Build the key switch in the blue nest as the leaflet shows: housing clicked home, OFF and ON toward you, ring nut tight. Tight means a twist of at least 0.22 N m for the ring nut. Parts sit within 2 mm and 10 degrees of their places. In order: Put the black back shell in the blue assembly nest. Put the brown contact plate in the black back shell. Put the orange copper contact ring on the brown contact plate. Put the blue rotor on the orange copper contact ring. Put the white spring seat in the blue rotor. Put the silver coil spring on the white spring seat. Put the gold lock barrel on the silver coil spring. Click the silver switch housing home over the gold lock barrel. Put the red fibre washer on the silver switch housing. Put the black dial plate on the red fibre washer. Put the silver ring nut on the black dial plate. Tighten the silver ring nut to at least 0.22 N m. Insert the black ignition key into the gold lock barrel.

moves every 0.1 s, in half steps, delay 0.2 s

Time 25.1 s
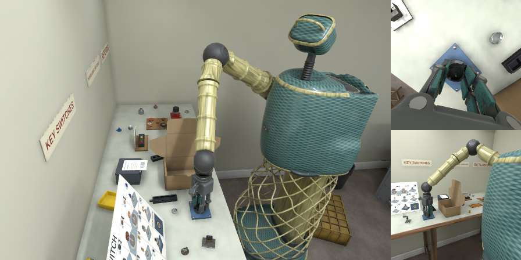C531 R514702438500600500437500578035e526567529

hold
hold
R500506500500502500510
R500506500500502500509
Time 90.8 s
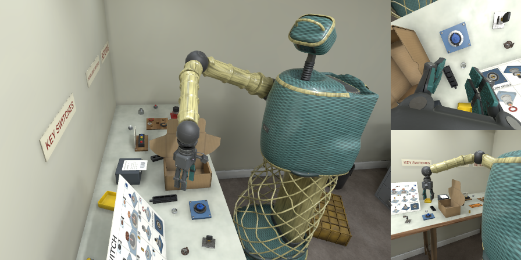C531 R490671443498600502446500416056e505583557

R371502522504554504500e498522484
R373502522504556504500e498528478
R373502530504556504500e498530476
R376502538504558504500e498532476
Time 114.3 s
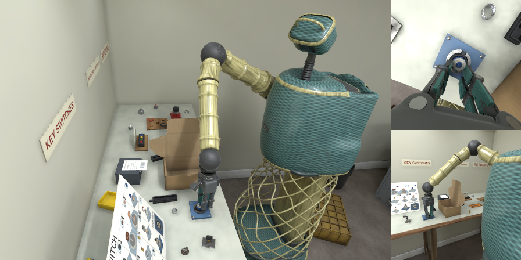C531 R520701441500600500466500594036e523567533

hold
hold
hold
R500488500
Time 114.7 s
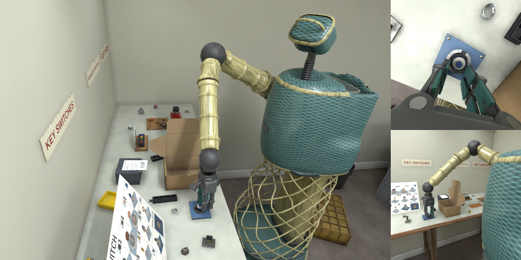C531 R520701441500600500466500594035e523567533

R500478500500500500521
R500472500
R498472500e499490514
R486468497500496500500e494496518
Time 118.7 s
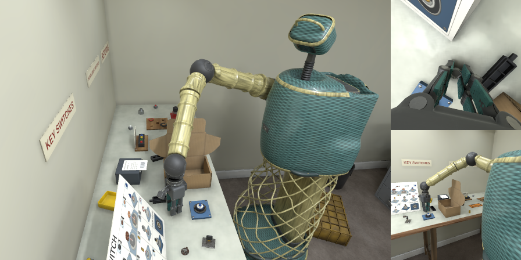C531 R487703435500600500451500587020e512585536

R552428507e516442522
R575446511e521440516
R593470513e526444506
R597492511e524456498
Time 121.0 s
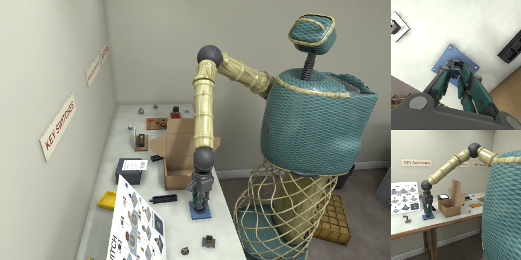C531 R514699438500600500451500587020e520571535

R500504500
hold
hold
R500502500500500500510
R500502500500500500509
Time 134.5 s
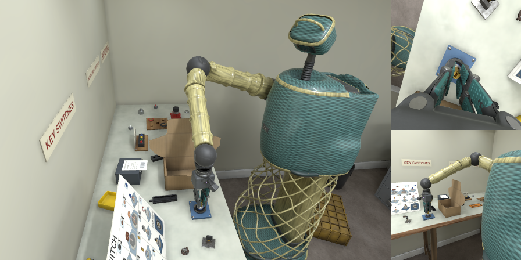C531 R515694438499600500405499469014e508586546

R498504500e500502498
R498506500e500504498
Re500504498
R498508500
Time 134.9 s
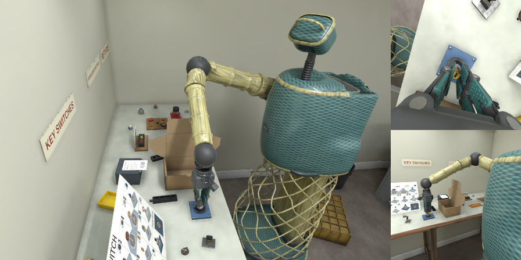C531 R515694438500600500405500469014e507586546

hold
hold
hold
R500504502
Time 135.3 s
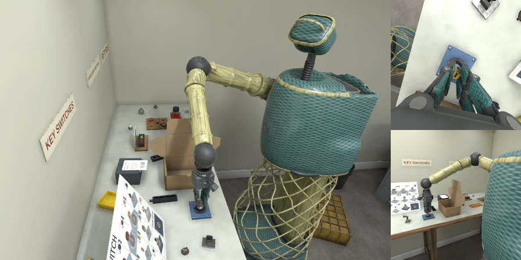C531 R514694438500600500405500469014e507587546

R500502502
R504502502
R506504503
R504504502
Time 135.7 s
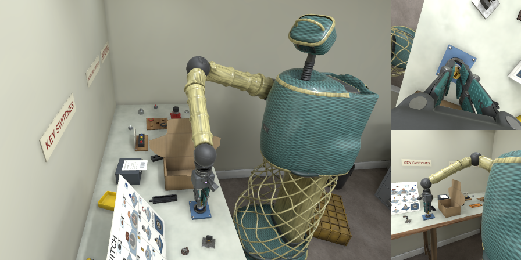C531 R514694438500600500405500469014e507586546

R498504504
R494504503
R494504501
R496502496
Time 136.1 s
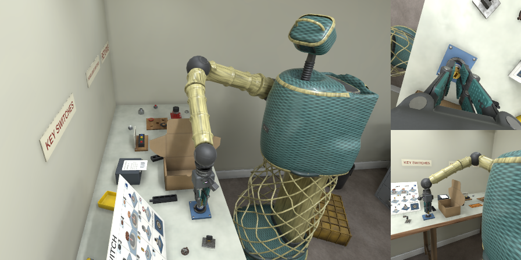C531 R514694439500600500405500469014e507586547

R499500494
R501500494
R503500494
R506500497
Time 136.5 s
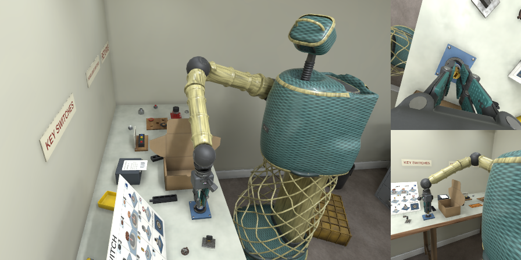C531 R514695438500600500405500469014e507587546

R508502499
R506502503
R504500504
R500500502
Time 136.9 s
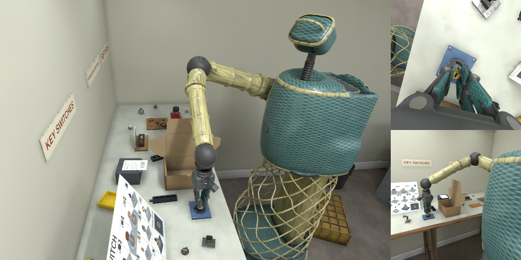C531 R515695438499600500405500469014e508586545

R496500500
R496502500
R498502500
hold
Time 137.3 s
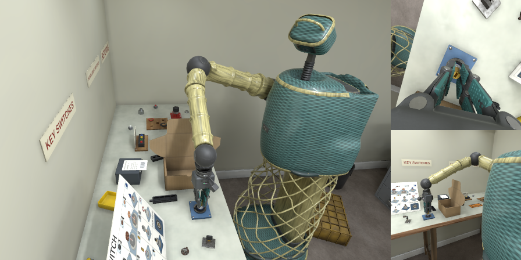C531 R514695438500600500405500469014e508586546

hold
R500506498
R500510500
hold
R500504498500500500510
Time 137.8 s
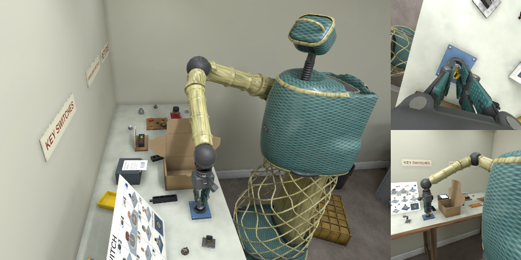C531 R514695438500600500405500469014e508586546

R500504498500500500509
hold
R500500500
hold
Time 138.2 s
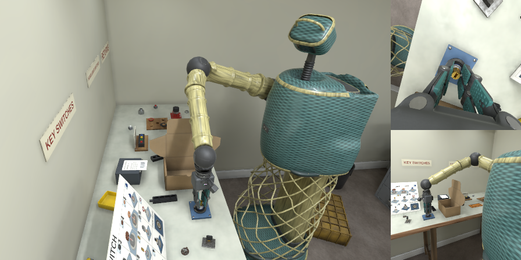C531 R514696438500600500405500469024e508587545

hold
hold
R500486500
R500468500500500500540e499488512
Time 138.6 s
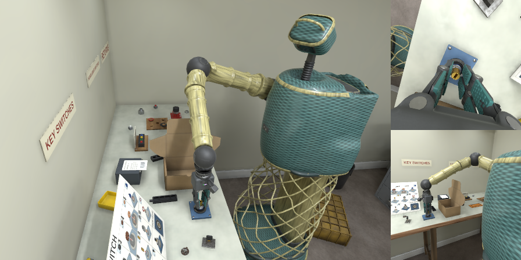C531 R514697438500600500405500469023e508587545

R496440502500500500540e500478518
R485420505500500500540
R463412511500500500540
R438420516500500498540e496476538
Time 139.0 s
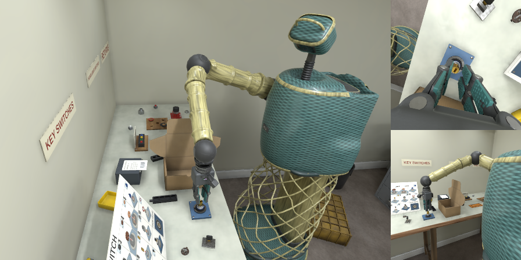C531 R514687438500600500405500469023e508584547

R407444523500500498540e488498541
R383468531500500500540e482514538
R372488534500500500523e481524532
R370496534e481530526
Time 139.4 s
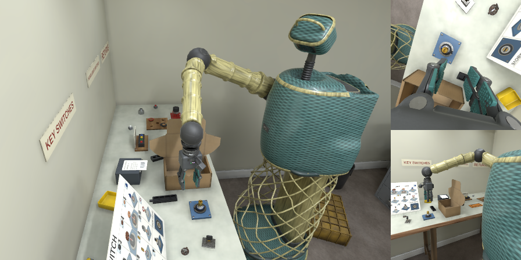C531 R498673442500600500405500469062e507578555

R370500534e482534518
R370502534e483536508
R370502534e486536503
R370502534e488538497
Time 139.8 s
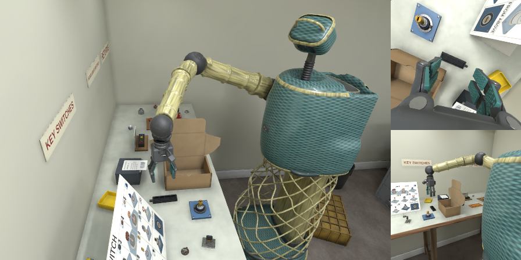C531 R466671451501600500405501469072e502587561

R372500538e491538493
R377502549e490538495
R387500566e489530511
R398500583e487522529
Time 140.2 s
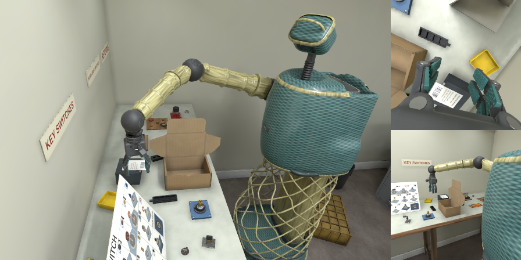C531 R439671460501600500405501469072e500595561

R418500603e487508555
R439502617e486500581
R462500627e488488603
R477498632e493480614
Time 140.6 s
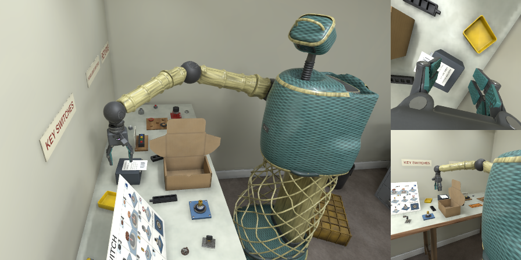C531 R422672477501600500405501469072e498598567

R487498633e499480616
R491498634e505484617
R493498634e509490615
R493498634e514492610
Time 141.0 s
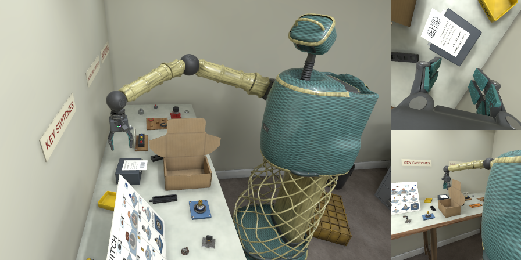C531 R417672509500600500405500468072e497594597

R493498634e518492604
R493500634e521494598
R491500634e525498597
R491498632e527502593
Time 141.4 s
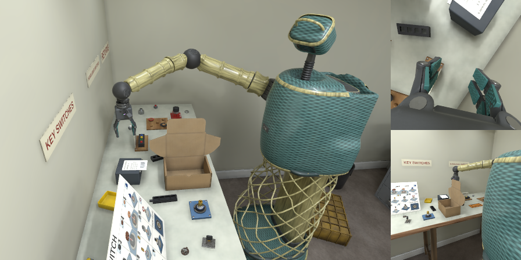C531 R416672539500600500405500468072e501593621

R493498632e530504589
R493498634e530504583
R493500634e533506579
R491500634e535508576
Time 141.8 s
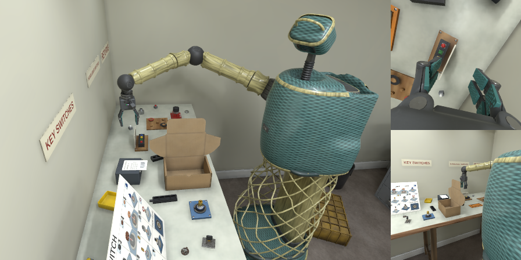C531 R414672567500600499405500468072e507593641

R491498634e535510572
R493496634502500500500e536508568
R493498632e536512564
R493500632e533514557
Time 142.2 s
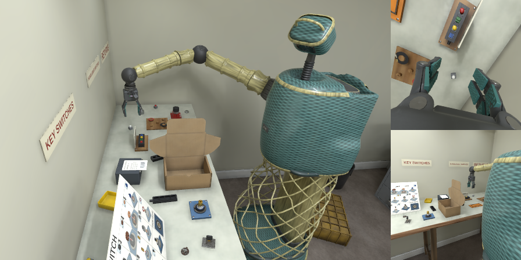C531 R413672597500600500405500468072e515595657

R493500632e533516553
R491500634
R491498632
R493500632e528514539
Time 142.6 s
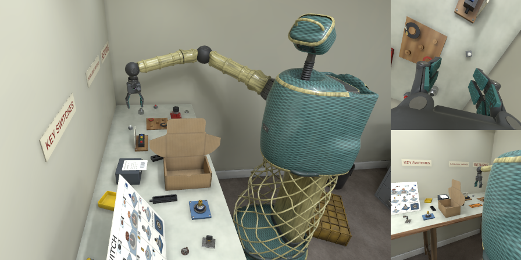C531 R411672622500600500405500468072e520598666

R494510628e523522534
R494528622e516524526
R495554598e506532517
R495574572e499538510
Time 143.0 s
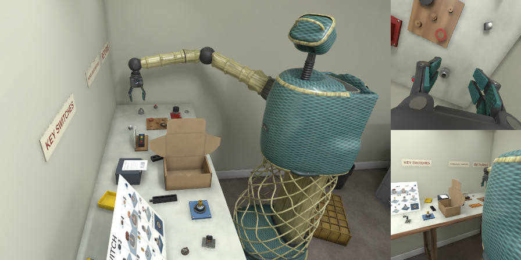C531 R410675654500600499405500468072e526602675

R496582540e496536504
R500574516e494532501
R502554502
R502532498
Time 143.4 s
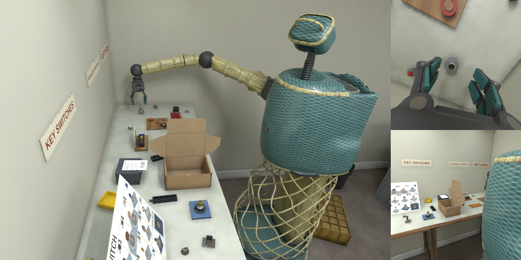C531 R409689664501600500405500468072e526608676

R500512496
hold
hold
hold
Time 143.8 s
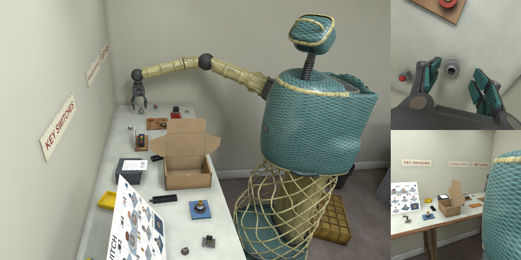C531 R409696665500600500405500468072e525612676

hold
hold
hold
R502496496
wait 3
R506502503500500500464
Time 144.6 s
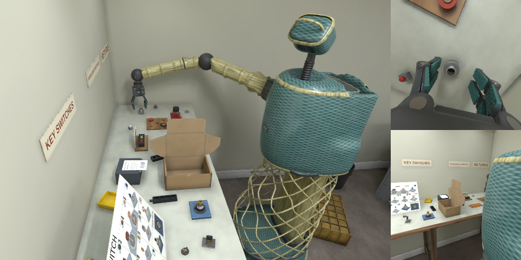C531 R409695664500600500405500468072e525612676

R509508507
R511514507
R510520505
R506520503
R502516500
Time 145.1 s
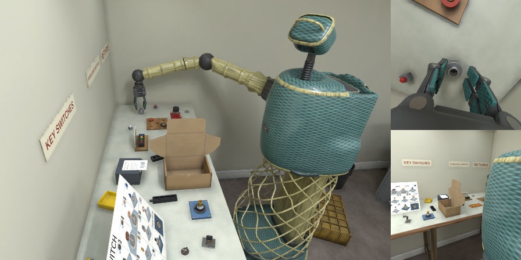C531 R411698666500600500405500468036e527613678

hold
hold
R500496498500500500478
hold
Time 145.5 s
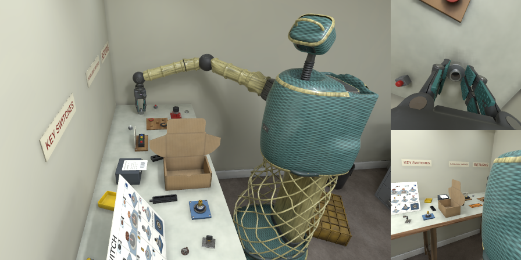C531 R411701666500600500405500468036e527613678

hold
hold
hold
hold
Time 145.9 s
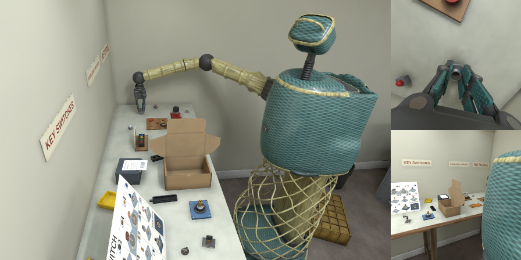C531 R411701666500600500405500468022e526613678

R502486498
R502470498
R502440498
R503416494e510472505
R502390480e510464503
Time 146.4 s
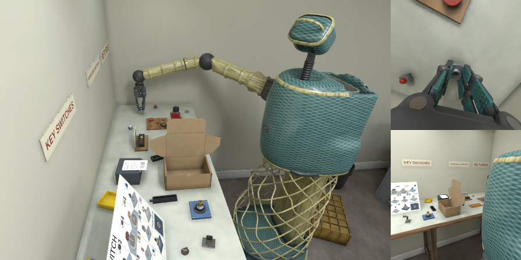C531 R411695666500600500405500468022e528610679

R501382464e508458497
R502394440
R504418416
R506448392
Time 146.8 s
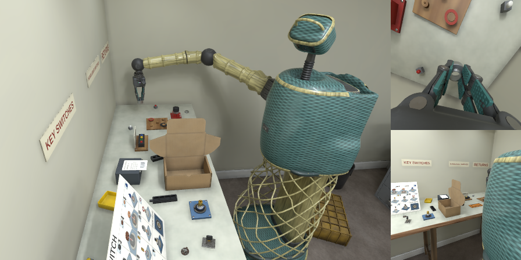C531 R411672659500600500405500468022e529602678

R508474376e483478472
R507492368e475486465
R507498368e472488461
R507498368e470488457
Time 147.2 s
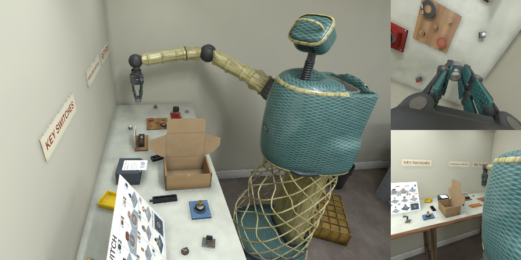C531 R413665634500600500405500468022e525596672

R507498368e470486453
R507498368e467486447
R507500366e467486443
R509500366e466488438
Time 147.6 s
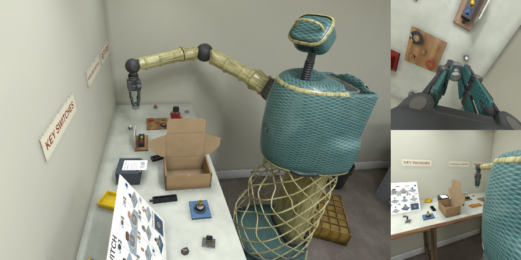C531 R414665606500600500405500468022e519593661

R509498368e466490434
R507498368e466492431
R507498368e465492424
R507498368e467492421
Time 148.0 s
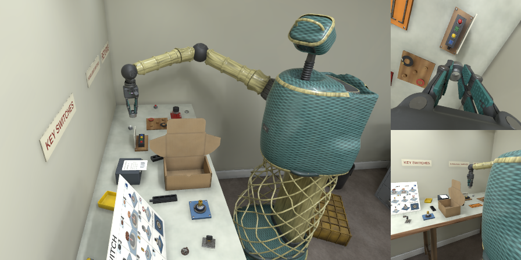C531 R415665581501600500405501468022e513591651

R509498368e468494417
R509500368e470496413
R507500368e473498409
R507500368e475500403
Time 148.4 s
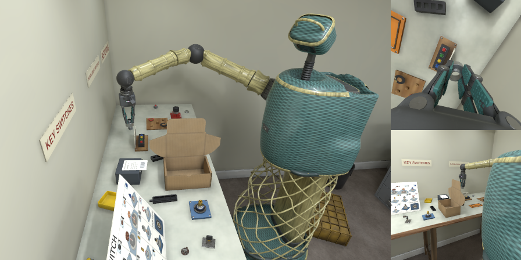C531 R417665549501600500405501468022e504589628

R509498368e479502402
R509498368e482506398
R506498370e484508394
R507500368e489510388
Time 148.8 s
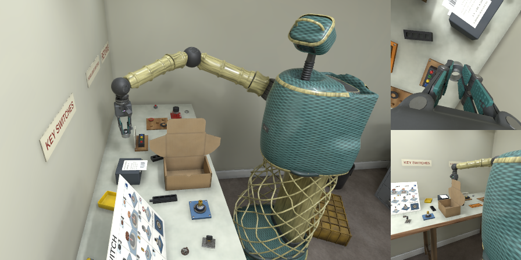C531 R418665521501600500405501468022e499590606

R509500368e495514389
R513500369e499516385
R518500371e504516390
R534498375e509510400
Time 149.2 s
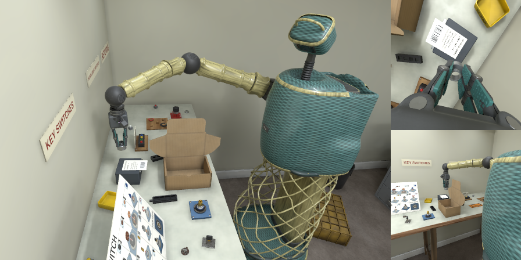C531 R419665496501600500405501468022e497592588

R551498382e514502417
R574500397e515490443
R593500412e513480465
R609498432e511472489
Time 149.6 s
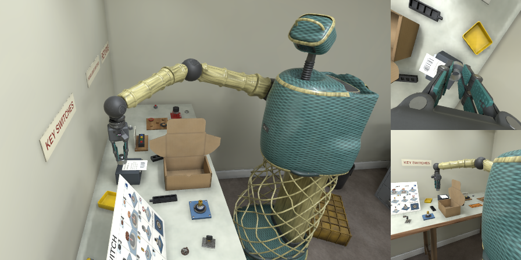C531 R427665469500600500405500468022e499594566

R618496447e510466501
R625498458e511462507
R626498464e512462505
R628498466e512466501
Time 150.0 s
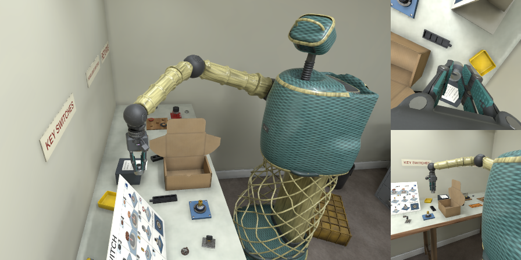C531 R454665454499600500405499468022e502586562

R628498466e515466493
R628498466e517468486
R628500466e518470480
R628506466e519474474
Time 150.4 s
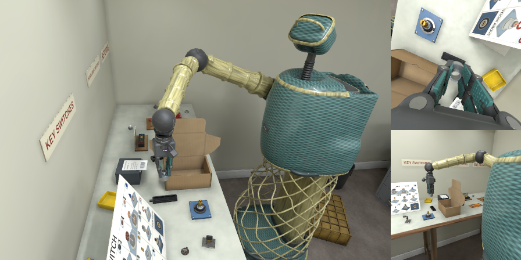C531 R482665446500600500405500468022e506579560

R622514467e519480468
R605534472e513494465
R582554480e507508467
R551568487e499524472
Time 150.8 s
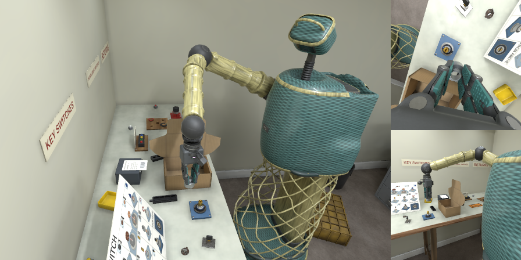C531 R507669439500600500405500469022e510574553

R525568494e494530479
R510552499e493526487
R502530500
R500512500
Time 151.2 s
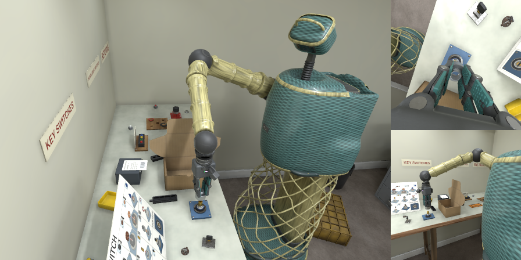C531 R514682437500600500405500468022e509580548

R500502500
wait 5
R500500502
hold
R500500502
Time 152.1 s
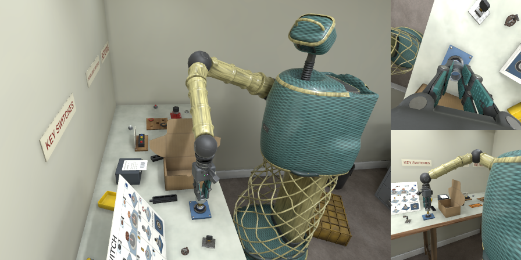C531 R514684437500600500405500468022e509580548

hold
R500500500
R500500500
R500500502
R500502504
R500506504
